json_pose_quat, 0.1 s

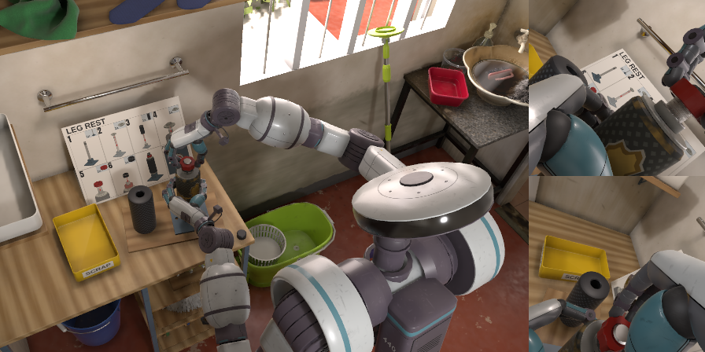R 723 150 1108, 0 0 -100, 51 86 0, 39, tips 21 26 153, 30 85 154, 6 86 154. L 731 148 989, 83 -54 -16, -55 -84 -1, 68, tips 31 -11 153, 31 -99 154, 6 -100 154. Base. Camera -284 594 2348, 52 -39 -76, -52 -85 8
{"right": {"position": [0.723, 0.150, 1.108], "rotation": [0.001, -0.265, -0.964, -0.002], "gripper": 0.039, "thumb": [0.021, 0.026, 0.153], "index": [0.030, 0.085, 0.154], "middle": [0.006, 0.086, 0.154]}, "left": {"position": [0.731, 0.148, 0.989], "rotation": [0.184, 0.728, -0.220, 0.622], "gripper": 0.068, "thumb": [0.031, -0.011, 0.153], "index": [0.031, -0.099, 0.154], "middle": [0.006, -0.100, 0.154]}, "base": [0.000, 0.000, 0.000]}

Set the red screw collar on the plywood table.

{"right": {"position": [0.725, 0.150, 1.108], "rotation": [0.002, -0.265, -0.964, -0.002], "gripper": 0.023, "thumb": [0.025, 0.063, 0.141], "index": [0.029, 0.062, 0.147], "middle": [0.006, 0.075, 0.150]}, "left": {"position": [0.731, 0.149, 0.978], "rotation": [0.187, 0.734, -0.217, 0.616], "gripper": 0.053, "thumb": [0.025, -0.049, 0.146], "index": [0.029, -0.073, 0.150], "middle": [0.006, -0.087, 0.151]}}
